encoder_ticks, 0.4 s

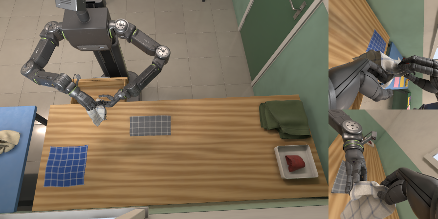R joints 90 19 -68 85 79 -66 10, 575 60 1144, 10 15 -98, 57 80 18, 0, tips 13 37 103, 18 48 105, 3 47 104, -11 43 102, -24 45 92. L joints 73 58 -74 102 139 -37 75, 532 87 1119, -16 -97 19, -64 25 72, 27, tips 13 -19 105, 17 -59 106, 3 -60 105, -11 -58 103, -23 -60 92. Torso joints 724. Base. Camera 1063 432 2217, -38 2 -92, 5 100 0
3069,2266,1279,3013,2949,1303,2167,0,13,37,103,18,48,105,3,47,104,-11,43,102,-24,45,92,2883,2708,1202,3208,3628,1628,2902,27,13,-19,105,17,-59,106,3,-60,105,-11,-58,103,-23,-60,92,724,0,0,2048

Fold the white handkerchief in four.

3069,2266,1279,3013,2949,1303,2167,0,14,48,97,17,39,101,4,45,103,-11,43,102,-24,45,92,2883,2707,1203,3204,3629,1625,2902,16,13,-30,103,17,-53,104,3,-56,105,-11,-53,103,-23,-54,92,724,0,0,2048
